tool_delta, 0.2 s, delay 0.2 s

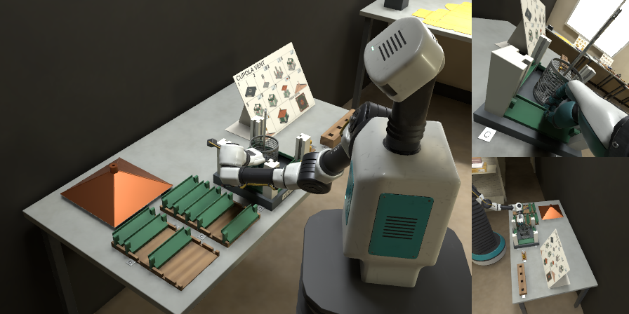R 56 1140 1502, 4 97 24, 63 -21 75, 0, tips 15 40 124, 24 53 126, 6 54 126, -10 43 56, -22 42 51. Base. Camera 1222, 0 58 81, 100 -1 0

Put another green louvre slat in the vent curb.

R499498501500500500501t500498500i500502500m500502500r500500500l500500500 B500500500
